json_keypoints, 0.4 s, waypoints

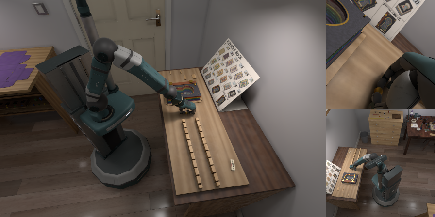R 459 332 15, 0 0 -100, 79 61 0, 7, tips 17 26 107, 19 52 108, 6 44 74. Base. Camera 730 -228 811, -41 49 -77, 78 63 -2
{"arm": {"points": [459.0, 330.9, 134.9, 448.3, 323.4, 14.9, 469.4, 339.6, 15.0], "thumb": [17.4, 26.2, 106.6], "index": [19.1, 51.6, 107.9], "middle": [6.0, 44.0, 73.8]}, "base": [0.0, 0.0, 0.000]}

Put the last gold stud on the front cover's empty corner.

{"arm": {"points": [459.0, 331.1, 134.8, 451.0, 325.4, 14.8, 466.8, 337.6, 14.8], "thumb": [17.3, 29.1, 105.5], "index": [20.0, 46.9, 106.1], "middle": [5.9, 44.0, 70.8]}, "base": [0.3, 0.0, 0.000]}
